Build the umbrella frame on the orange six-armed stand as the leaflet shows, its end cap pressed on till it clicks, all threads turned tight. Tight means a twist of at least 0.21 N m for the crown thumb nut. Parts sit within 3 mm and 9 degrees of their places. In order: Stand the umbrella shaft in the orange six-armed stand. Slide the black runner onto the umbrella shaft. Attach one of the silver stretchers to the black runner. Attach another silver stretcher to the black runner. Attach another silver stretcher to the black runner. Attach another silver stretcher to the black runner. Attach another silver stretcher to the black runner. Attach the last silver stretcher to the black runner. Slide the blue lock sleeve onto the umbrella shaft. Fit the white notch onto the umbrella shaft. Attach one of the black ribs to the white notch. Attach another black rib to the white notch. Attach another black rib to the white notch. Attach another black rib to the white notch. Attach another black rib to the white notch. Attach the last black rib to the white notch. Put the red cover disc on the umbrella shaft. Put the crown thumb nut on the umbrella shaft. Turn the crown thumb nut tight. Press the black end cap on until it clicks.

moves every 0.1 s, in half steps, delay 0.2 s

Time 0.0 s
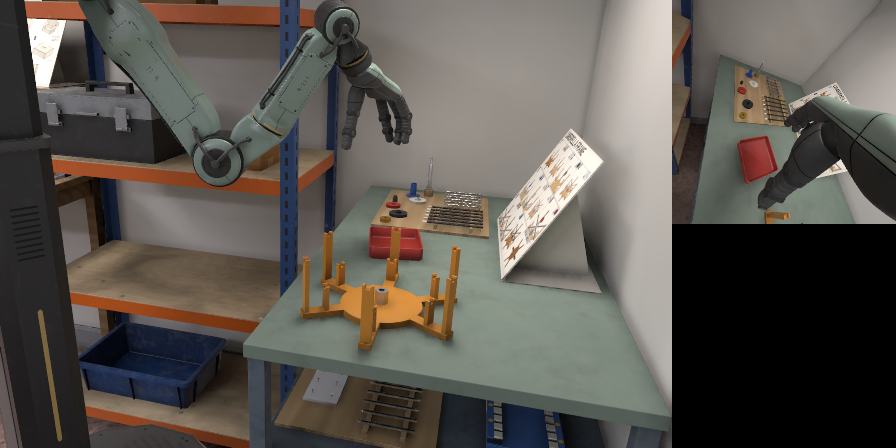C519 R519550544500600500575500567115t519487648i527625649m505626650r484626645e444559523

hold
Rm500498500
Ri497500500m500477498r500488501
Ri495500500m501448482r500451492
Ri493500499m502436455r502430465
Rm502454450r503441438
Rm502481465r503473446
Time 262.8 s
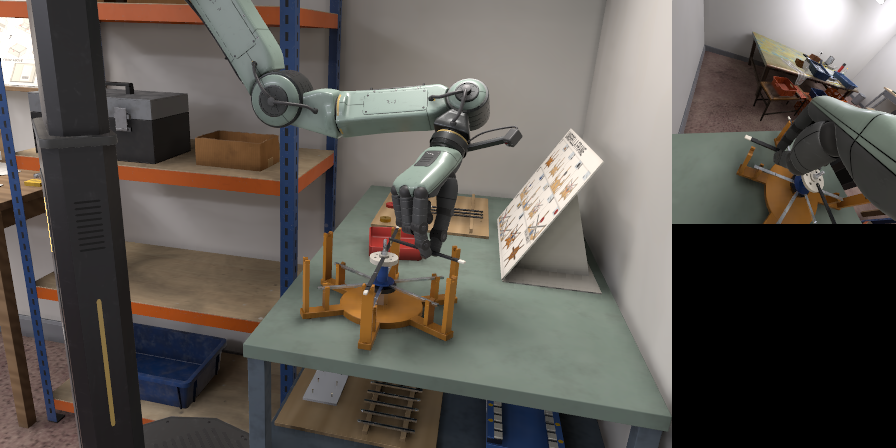C519 R539581460505598482422493438000t520546648i522567650m508554576r486551567e475528517

R498504500500500500500
hold
hold
hold
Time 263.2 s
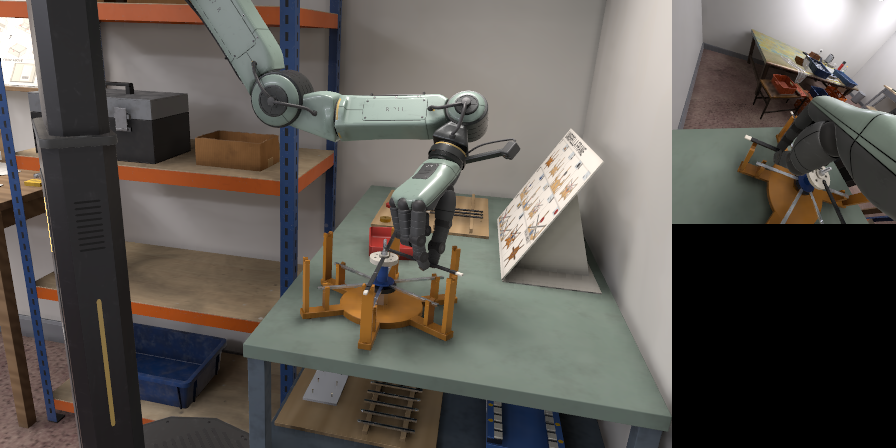C519 R539584460505598483422493438000t520546648i522567650m508554576r486551567e475528517

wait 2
R504504500
R508506500498498498500t501511496
R506506500
hold
R500502502
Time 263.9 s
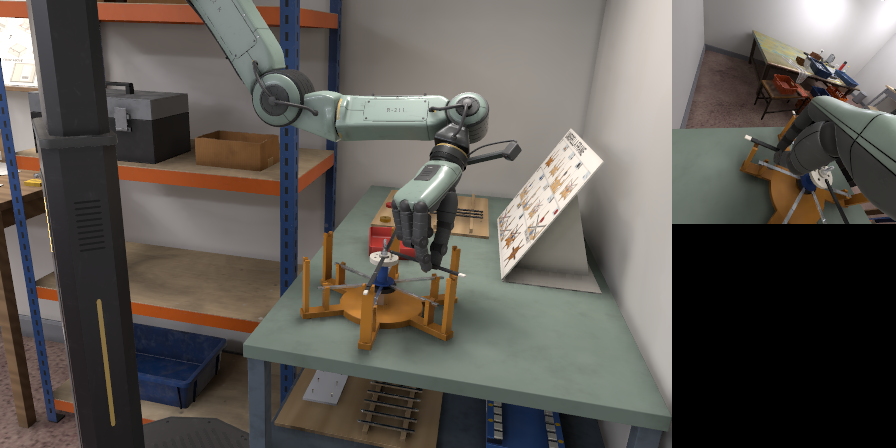C519 R540585460506598482422493437000t520546648i522567650m508554576r486551567e475527517

R500504500
R500506500
R500504500
hold
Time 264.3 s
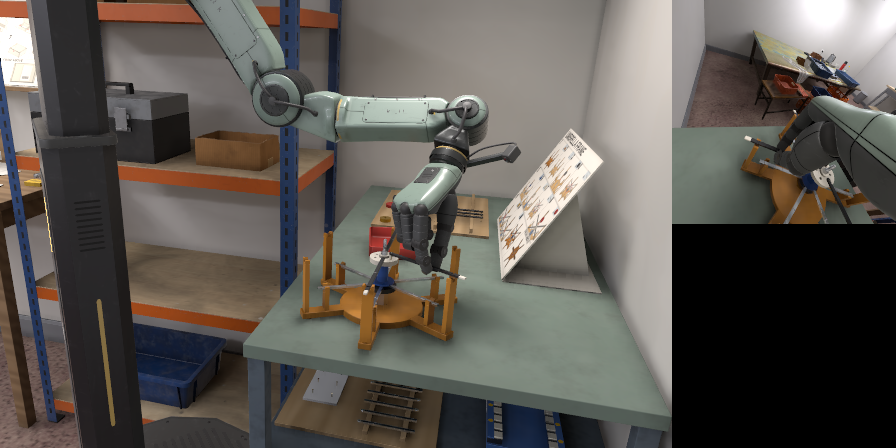C519 R540586460506598482422493437000t520546648i522566650m508554576r486551567e475528517

hold
hold
hold
hold
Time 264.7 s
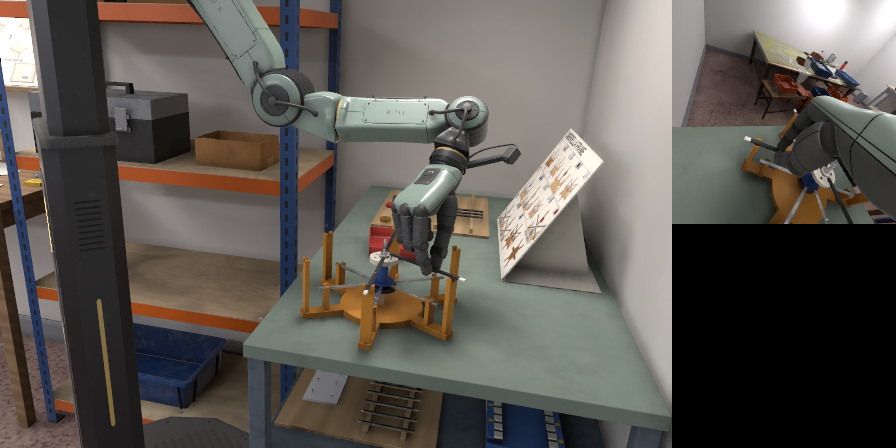C519 R540586460506598482422493437000t520546648i522566650m508554576r486551567e475527517

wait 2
R500498498
hold
R498498498
hold
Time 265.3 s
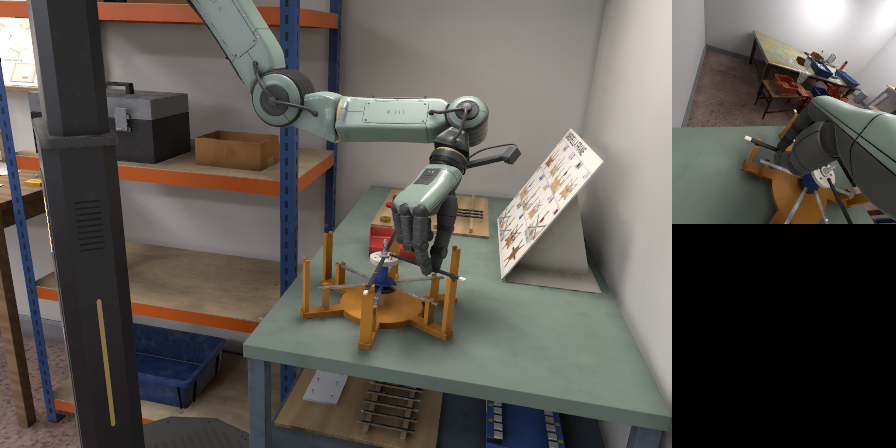C519 R540586460506598482422493437000t520546648i522566650m508554576r486551567e475527517

R498500502
hold
R500500504
R502500504
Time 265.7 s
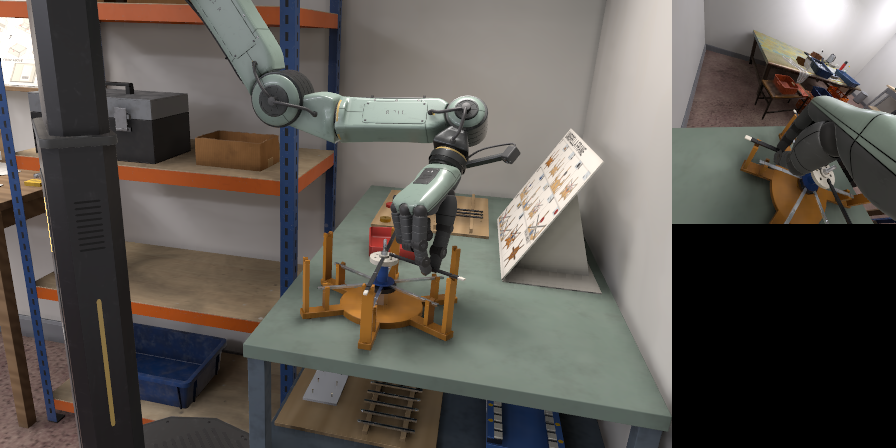C519 R540586460506598482422493437000t520546648i522566650m508554576r486551567e475528517

R504500502
hold
R502500500
R500500498
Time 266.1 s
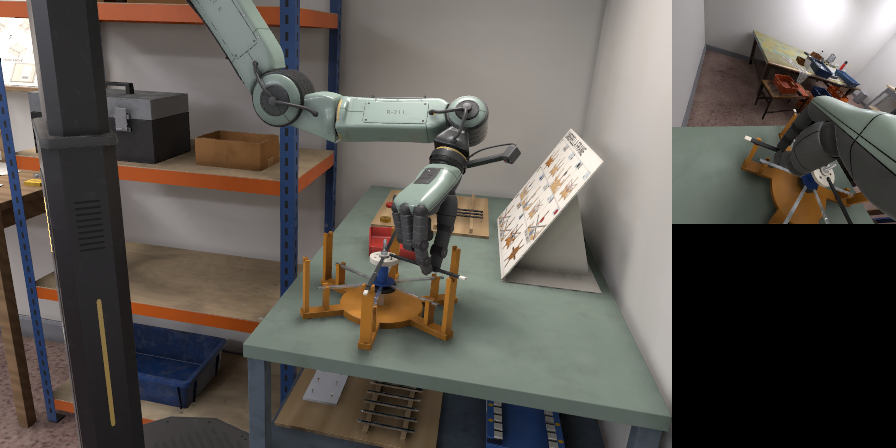C519 R541586460506598482422493437000t520546648i522566650m508554576r486551567e475527517

R498500498
R496502500
hold
R500500500
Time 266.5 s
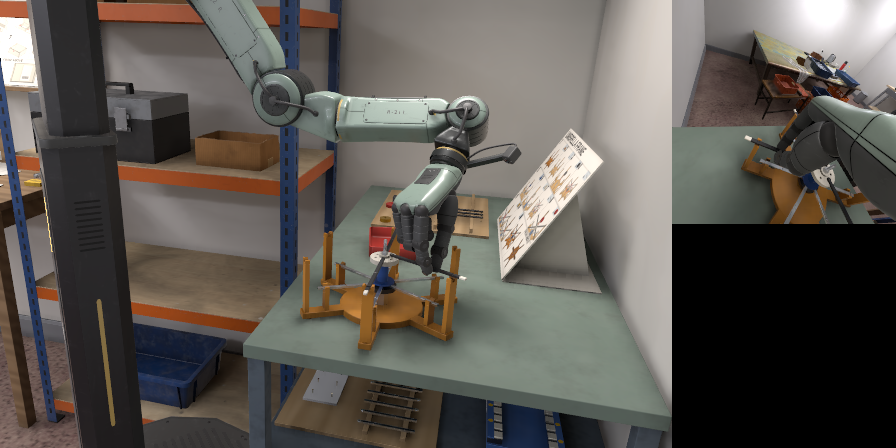C519 R540586460506598482422493437000t520546648i522566650m508554576r486551567e475528517

hold
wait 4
R500502500
R500506500
R500508500
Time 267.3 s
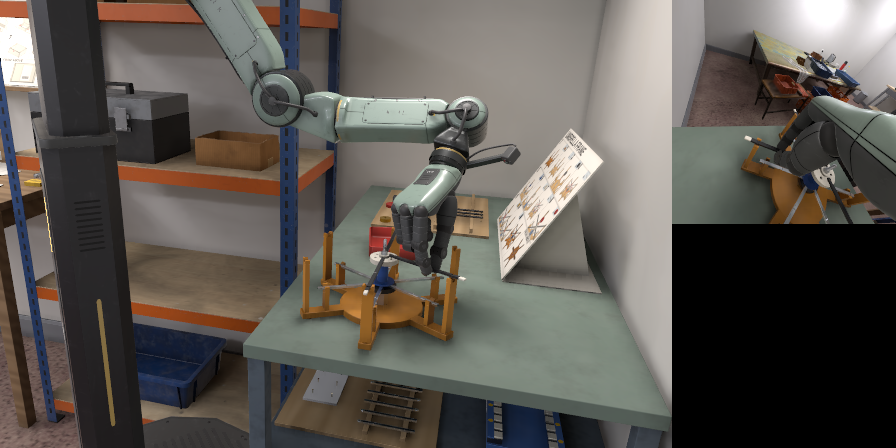C519 R540586460506598482422493437000t520546648i522566650m508554576r486551567e475528517

R500506500
hold
hold
Rt501509497i501492497
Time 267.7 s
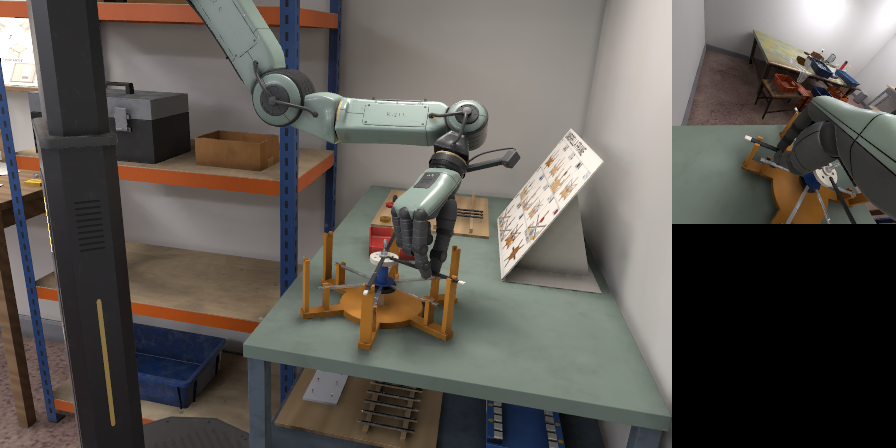C519 R540588460506598482422493437000t520546648i522567650m508554576r486551567e475527517

Rt500503499i500497499
Rt500499500i500501500
hold
Rt500499500i500501500
Rt500499500
Rt501498500i500501500
hold
Rt500499500
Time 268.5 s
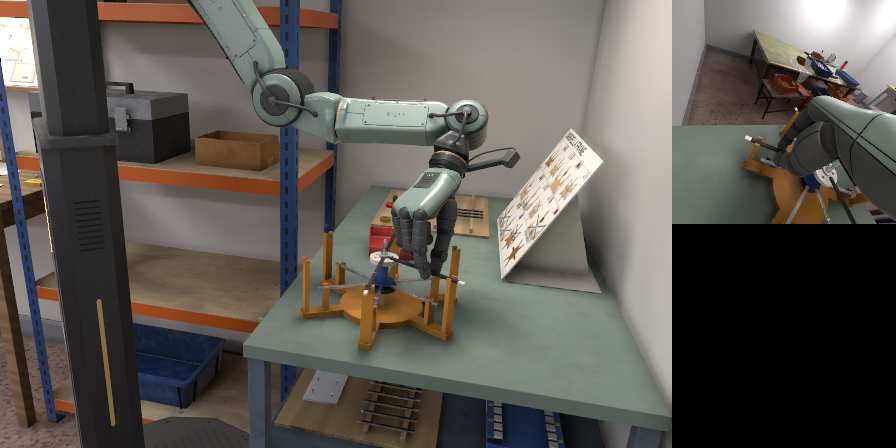C519 R540588460506598482422493437000t519544648i522569650m508554576r486551567e475527517

Rm500500502r500499502
Rt499499500i499502500m500499506r500499506
Rt500498500m500497507r501499506
Rm500499508r501499507
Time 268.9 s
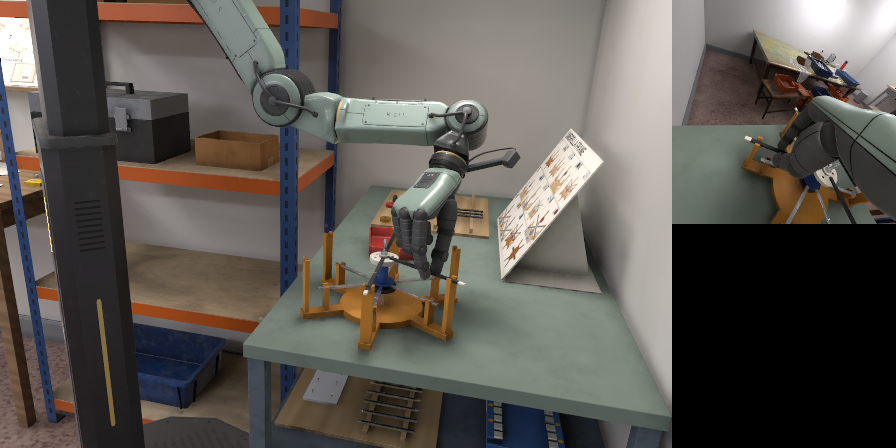C519 R540588460506598482422493437000t520543648i522569650m508554576r486551567e475527517

R500496500t500501500i500499500m500500509r501498508
R500478500t500502500m500501506r500499506
R500458502500498500500t501511497i502489497m500501501r500500501
R502452510500492500500t500501500i500499500m500500501r500500501
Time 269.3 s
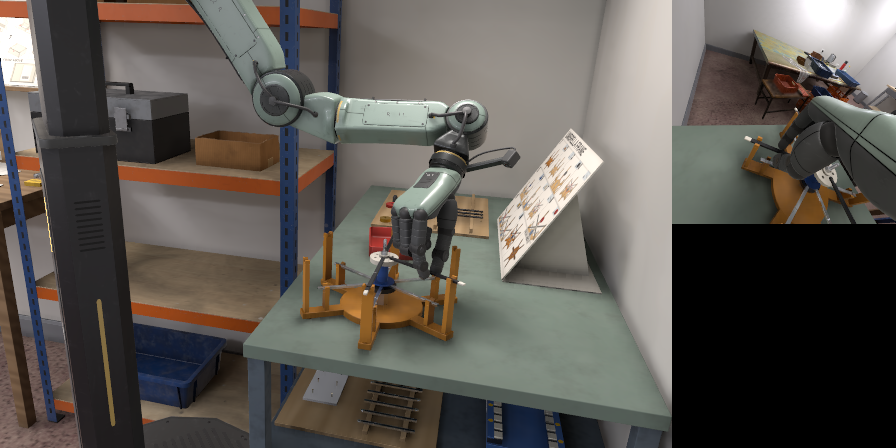C519 R540587460506598482422493437001t520542648i521571650m508552588r487548578e475528517

R505458520502484502500t501505499i501495499m500500499r500500499
R509470534502472504500t499495502i499505502m500500502r500500501
R515480544502462504500t500501500i500498500m499500500
R516486551502456504500t499497501i499504501m500500501
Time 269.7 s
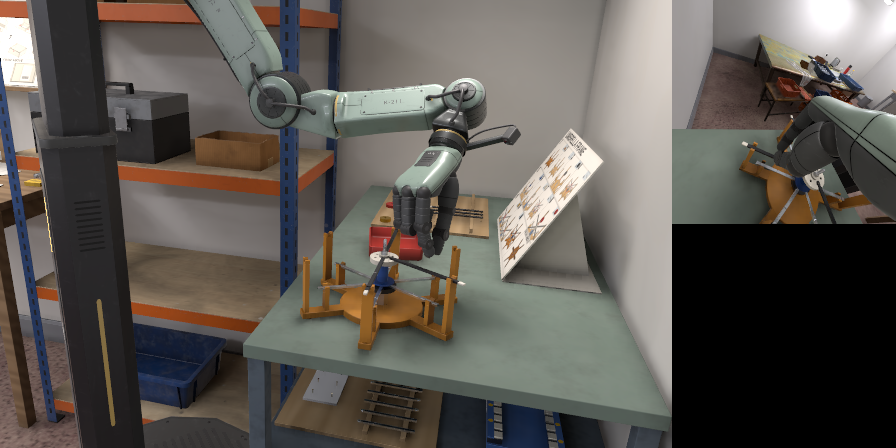C519 R541578462507598483427494432000t520546647i522566649m508552589r487549579e473529519

R518492557502452504500
R518498559502450504500
R520500559500450506500
R520504561500450506500t500499500
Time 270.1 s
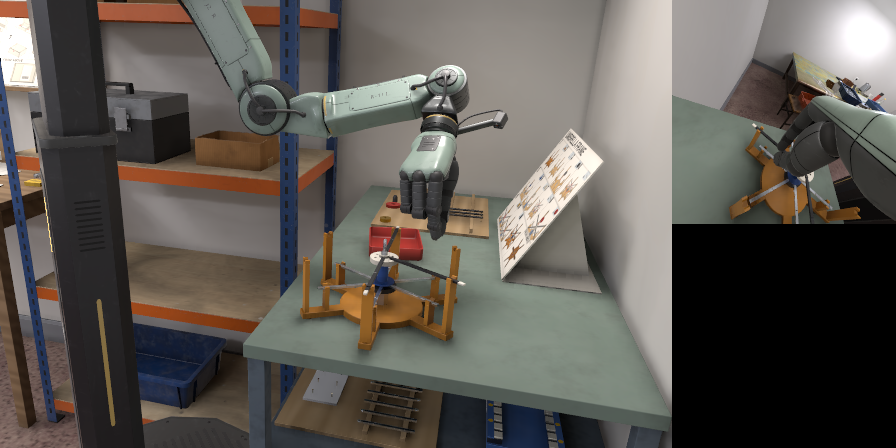C519 R545574475509599488457493410000t519544648i522569650m508552589r487549580e464535526

R520506561500448504500
R520508561500450504500
R520508561500450506500
R520510561498450506500
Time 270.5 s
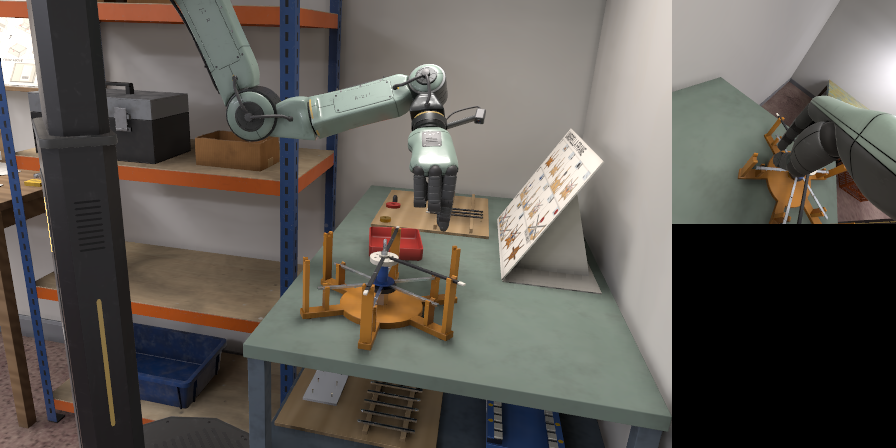C519 R550575489508599491496491400000t519543648i521570650m508552589r487549580e457538531

R520512563498450504500
R520512565498450504500
R520512565498450504500
R520512565498450504500
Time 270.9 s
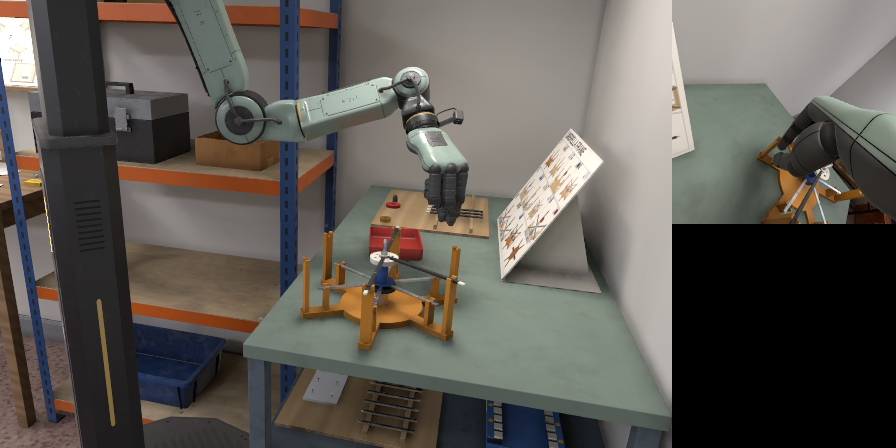C519 R554577501507599492530490405000t519543648i521570650m508552589r487549580e452540533

R520512567496450504500
R520514567496450502500
R520514569496450502500
R520512569494450502500
